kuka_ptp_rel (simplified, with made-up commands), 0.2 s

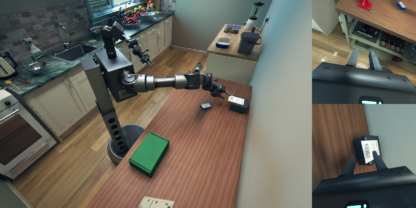R joints 98 39 -125 70 -41 -37 -102, 763 -515 93, 68 -49 -54, 29 -50 82, 50. L joints 113 59 -122 139 -28 -20 -73, 466 191 149, 48 -57 -67, -77 -64 0, 31. Torso joints 717. Base. Camera -169 -1003 883, 35 63 -69, 86 -51 -4

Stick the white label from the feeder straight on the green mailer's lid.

R: PTP_REL {A1 -1.54, A2 0.54, A3 2.48, A4 -3.38, A5 1.37, A6 1.16, A7 -3.96}
L: PTP_REL {A1 0.07, A2 -0.04, A3 0.01, A4 0.03, A5 -0.06, A6 0.00, A7 0.11}
